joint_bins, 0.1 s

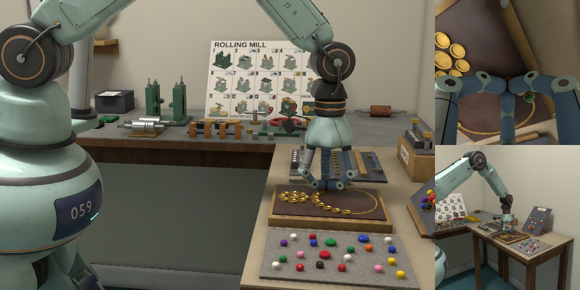R joints -20 40 90 -5 41 -22, 498 192 23, 0 0 -100, 71 71 0, 6, tips 0 -11 133, 9 5 133, -9 6 133. Torso joints 253. Camera 682 -789 367, -38 89 -25, 92 39 -1

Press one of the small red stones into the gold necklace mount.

128 130 127 128 127 128 0 128 128 128 127 128 127 129 127 127 128
